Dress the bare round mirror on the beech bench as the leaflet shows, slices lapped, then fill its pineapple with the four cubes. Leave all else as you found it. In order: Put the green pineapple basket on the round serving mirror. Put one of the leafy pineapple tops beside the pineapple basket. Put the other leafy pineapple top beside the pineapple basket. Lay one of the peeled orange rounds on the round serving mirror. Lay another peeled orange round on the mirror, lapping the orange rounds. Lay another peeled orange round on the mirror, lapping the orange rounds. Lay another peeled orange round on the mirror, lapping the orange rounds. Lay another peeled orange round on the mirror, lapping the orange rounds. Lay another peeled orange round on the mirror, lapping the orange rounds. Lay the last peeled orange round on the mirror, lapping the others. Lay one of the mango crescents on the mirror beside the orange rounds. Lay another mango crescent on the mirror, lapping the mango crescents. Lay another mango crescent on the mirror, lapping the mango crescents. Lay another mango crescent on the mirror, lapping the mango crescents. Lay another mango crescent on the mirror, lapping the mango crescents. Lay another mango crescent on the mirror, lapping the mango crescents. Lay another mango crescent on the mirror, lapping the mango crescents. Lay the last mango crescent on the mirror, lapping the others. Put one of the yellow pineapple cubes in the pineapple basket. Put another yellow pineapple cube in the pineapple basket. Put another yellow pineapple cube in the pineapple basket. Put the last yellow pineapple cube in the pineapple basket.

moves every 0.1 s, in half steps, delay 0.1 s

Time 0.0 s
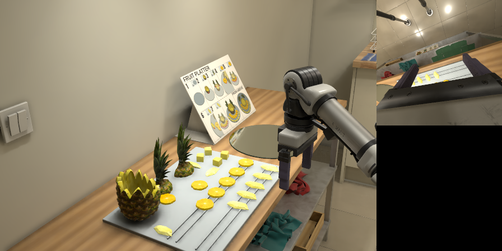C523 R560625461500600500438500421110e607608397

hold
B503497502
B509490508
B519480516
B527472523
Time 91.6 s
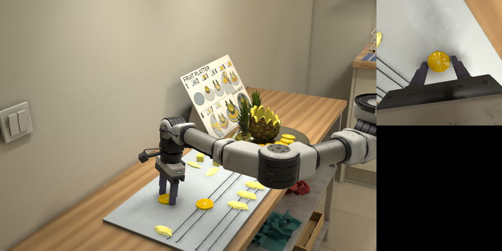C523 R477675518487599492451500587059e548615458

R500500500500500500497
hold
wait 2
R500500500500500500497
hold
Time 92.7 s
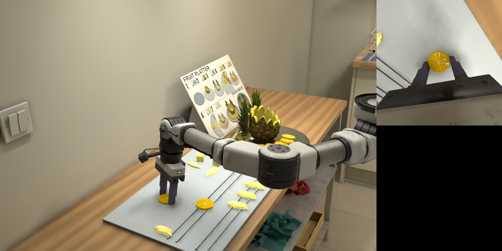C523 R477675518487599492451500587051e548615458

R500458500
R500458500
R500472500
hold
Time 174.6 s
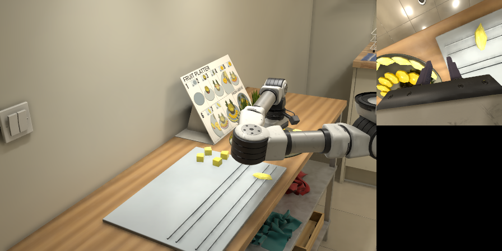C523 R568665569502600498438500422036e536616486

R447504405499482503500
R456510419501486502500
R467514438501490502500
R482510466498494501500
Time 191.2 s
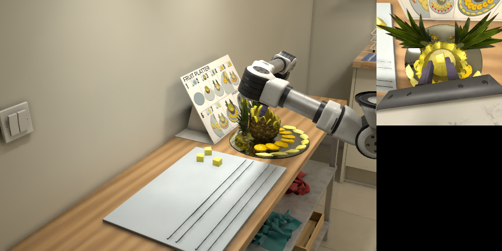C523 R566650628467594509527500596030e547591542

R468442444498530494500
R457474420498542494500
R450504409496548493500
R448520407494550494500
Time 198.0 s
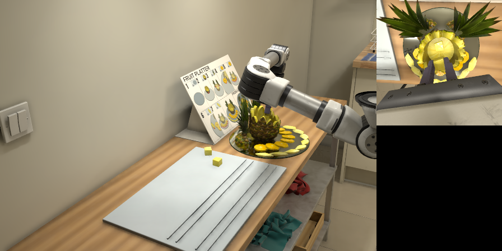C523 R572650626487599503527501596024e547591541

R500558500
R499540498
R500528500
R500514500
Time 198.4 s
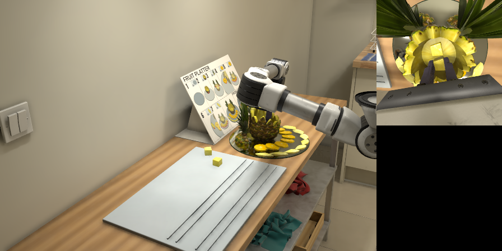C523 R572662627487599503526501596024e545596543

R500506500501500502505
hold
hold
hold
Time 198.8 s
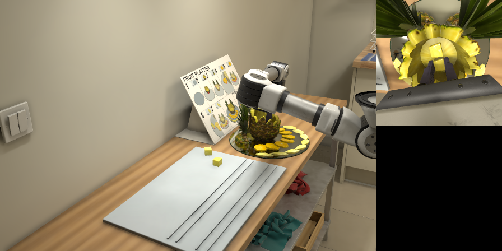C523 R572664627486599503526500596029e545597543

hold
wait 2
R500478500
R500456500
R500434500
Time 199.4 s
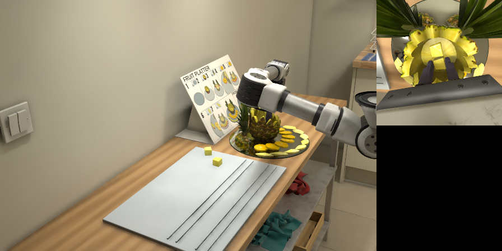C523 R572661627486599504526500596029e545596543

R499428496500502500500
R492428474500510500500
R484440446500520500504
R474470421501528502500e473492412
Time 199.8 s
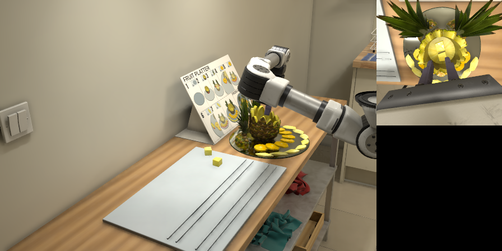C523 R571647624486599504531500595029e546589539

R466500408501536504500e468510397
R448520410501544504500
R432526422502548503500
R416528438502550503500
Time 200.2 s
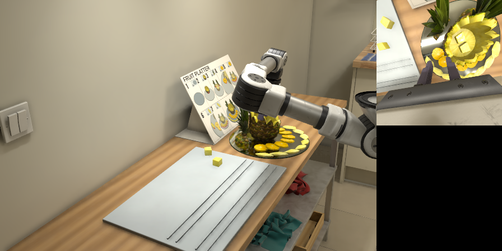C523 R562647606485598510556500583033e540590519

R407528453503550505500
R400528465503550505500
R397528474503550505500
R396528480504548502500
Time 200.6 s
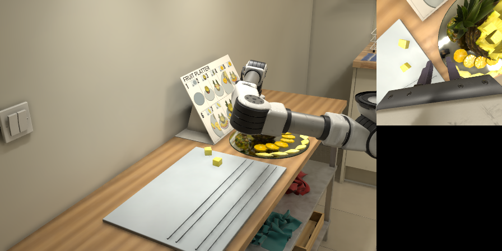C523 R543653597487598518581500558033e537599500

R396528484504548502500
R398530483504548502500
R404532484504546502500
R420534488504538502500
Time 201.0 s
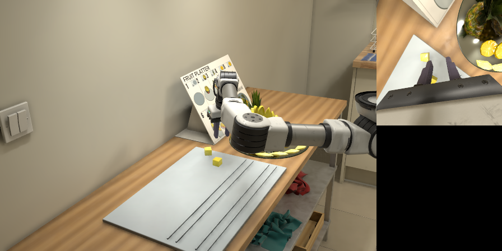C523 R522659594493597524596500528033e536608491

R441530491504528502500
R468520495503516501500
hold
hold
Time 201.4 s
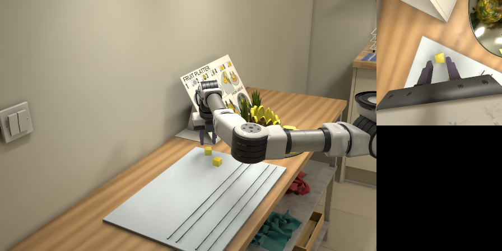C523 R511664592498596528599499511033e536615490

hold
hold
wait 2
R500518500498502501500
R500538500498504501500
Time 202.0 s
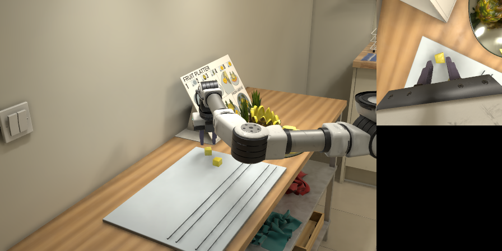C523 R511664592497596527599500511033e536615490

R500546500
R500538500
R502522499
hold
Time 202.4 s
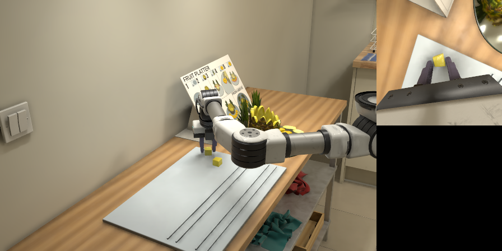C523 R511672592497596527600500509033e536619490

R500500500
R500500500500500500497
hold
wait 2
R500500500500500500497
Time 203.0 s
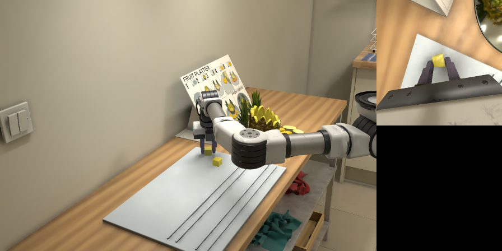C523 R512673592497596527600500509030e536619490

hold
R500500500500500500497
hold
R500500500500500500497
